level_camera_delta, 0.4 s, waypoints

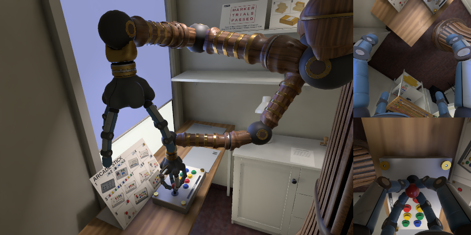R -66 765 868, 0 100 0, -32 0 95, 28, tips 0 -23 179, 24 0 178, 0 25 179, -24 0 179. L -133 273 505, 0 100 0, 47 0 88, 195, tips 0 110 179, 110 0 179, 0 -110 179, -110 0 179. Base. Camera 1722, -3 39 92, 100 7 0

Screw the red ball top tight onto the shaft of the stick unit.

R500501500501596500485t500509496i489502495m497487494r513498494 L500500500500500500500 B500500500
